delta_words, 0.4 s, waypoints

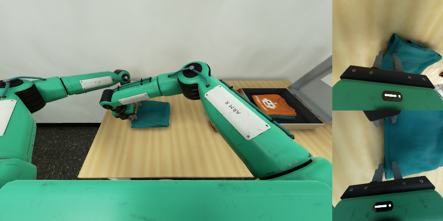R -201 548 395, 23 95 19, 97 -24 5, 27. L -193 550 509, 25 96 -12, 97 -24 6, 28. Base. Head 0 50. Camera 584, 0 77 64, 100 0 0

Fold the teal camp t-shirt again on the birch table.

R right 1 down 8 away 5 tipaway 1 ccw 1 L right 2 down 7 near 1 tipaway 0 close 1 B500500500
